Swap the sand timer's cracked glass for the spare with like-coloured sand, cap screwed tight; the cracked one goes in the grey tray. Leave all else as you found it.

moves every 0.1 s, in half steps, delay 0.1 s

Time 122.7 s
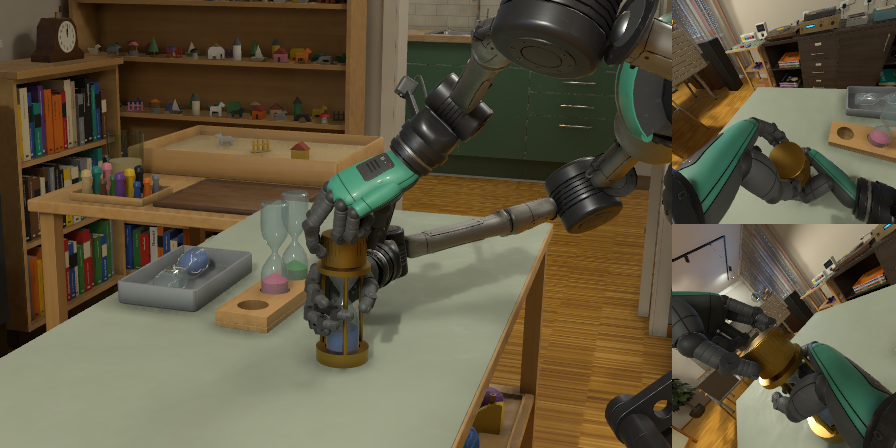C515 R502603539519516403403491479021t515529623i521581626m503547625r487563621l472569609e594586620 L500584547486592535593500536053t515489624i523421626m506421625r490460566l478461559e544511460

R500500500500496500500 L498500500500538500500t501484498i500505499m500505498r500500497l501500498
R500500500500492500500 L496500499500566498500t501480497i499509499m499509498
R500500498500490500500 L494502499500586498500t501482498l501499497e502508429
R500500498500490500500 L494502499500582498500t501481497i499511499m500511498r500500497l501500497e506500448
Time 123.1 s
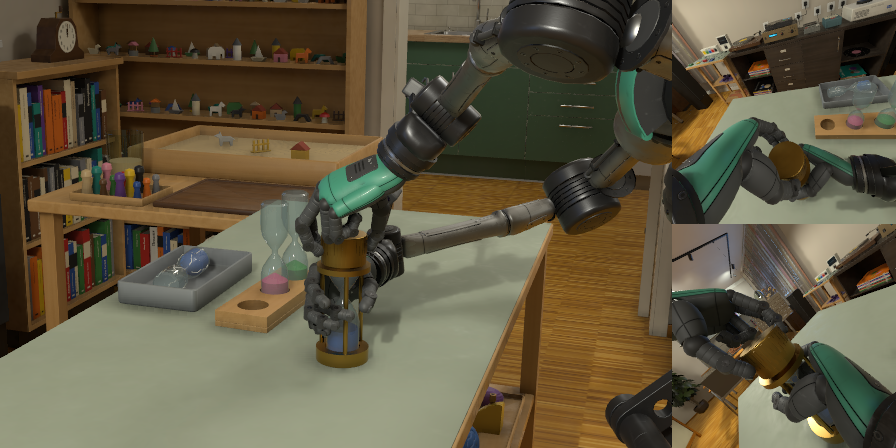C515 R503603539524516404404491474021t515529623i521581626m503547625r487563621l472569609e592586619 L500584547503593537600500492050t515486624i523420625m506421625r490460563l479461557e544512449

R500500500500492500500 L496502499500570498500
R500500500500492500500 L496502501500562498500r500500497l500500498
R500500500500492498500 L495500503500558498500r500500497l500500498
R500500500500494498500 L497500503500558498500e482588480
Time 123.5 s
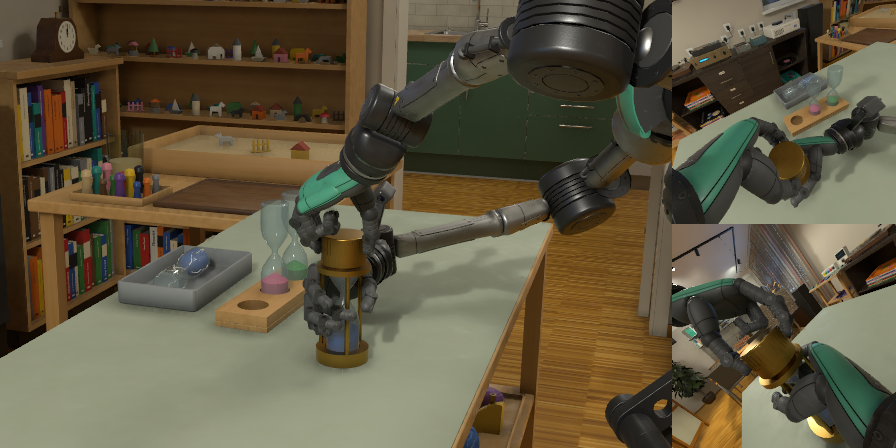C515 R503603539529516406405491469021t515529623i521581626m503547625r487563621l472569609e590586618 L500584547520593532584500447050t515486624i524421625m506421625r491460560l479460554e543518443

R500500500500494500500 L497500503500560500500r500499497l500499498
R500500500500492500500 L495500503500564500500
R500500502500490500500 L495500505500576500500
R502502502500490500500 L496498507500584498500m500509498r499499499l500499499
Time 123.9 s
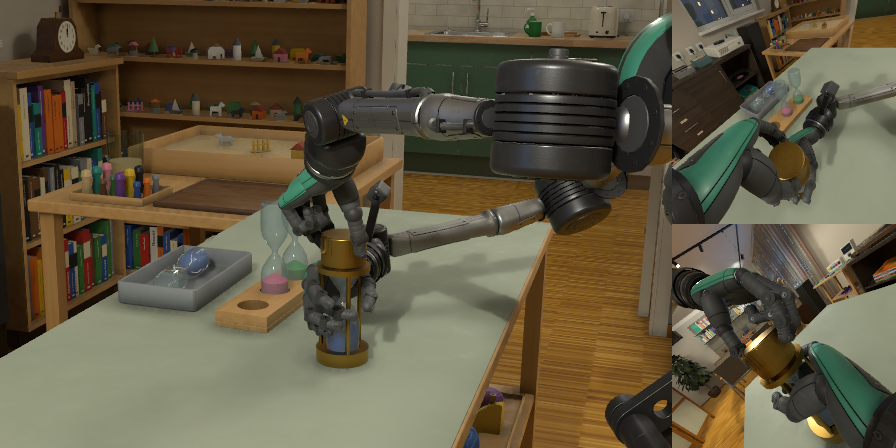C515 R504603539533516407407491465021t515529623i521581626m503547625r487563621l472569609e589586618 L499584547531593520556499417050t515487624i524421625m506422625r491459557l479460552e540532443

R502502502500490500500i499500500m502489494l501499500 L497498505500582498500
R502500502500492500500 L497498505500574500500
R500500500500494498500 L499498504500548500500r500499499l500499499
L500496500500520500500
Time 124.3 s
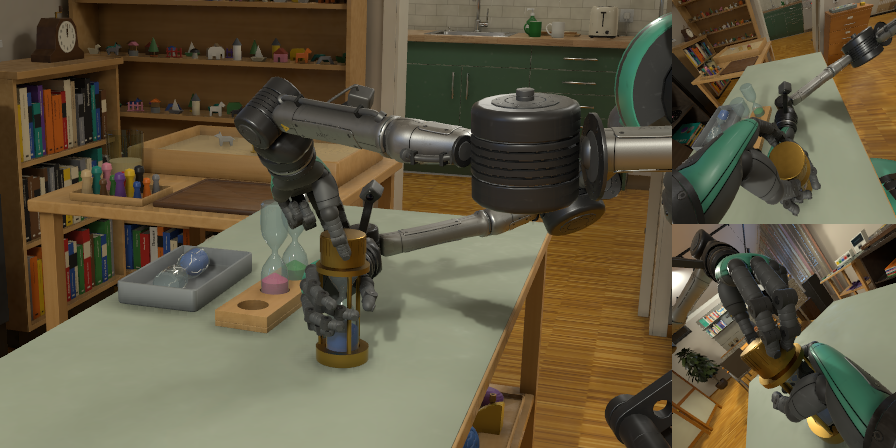C515 R504603540538516409409491460021t516529623i520581626m504548625r487563621l473568609e587586617 L499584547538592501503500400050t515487624i524421625m506422625r490458557l478459552e539542464

L498496498500504502500
R500500500500500500500
hold
hold
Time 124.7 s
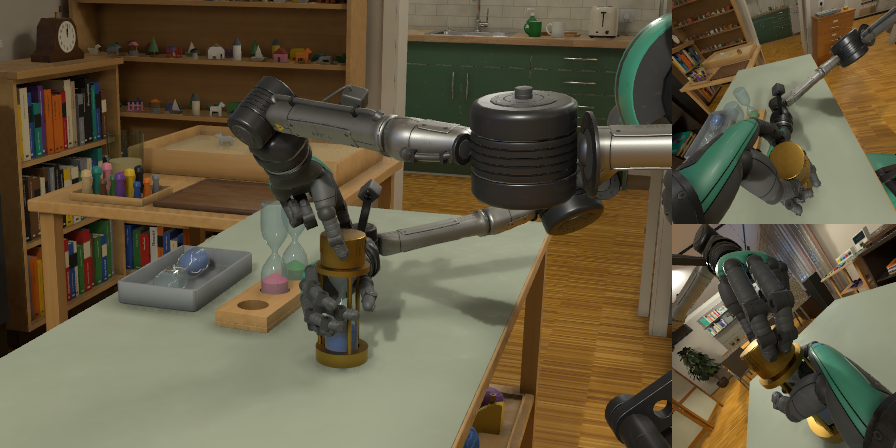C515 R504603540539516409409491459021t516529623i520581626m504548625r487563621l473568609e586586616 L499584547538593500499500400050t515487624i524421625m506422625r490458556l478458551e540542468

hold
hold
L498494498
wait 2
R500502500500506500500 L500496498500494500500t501483498i499509499m500509499r500499500
R500502498500514500500t498510498i501498500r500499500l500499500 L500496498500486500500t500492500i500504500m500504500
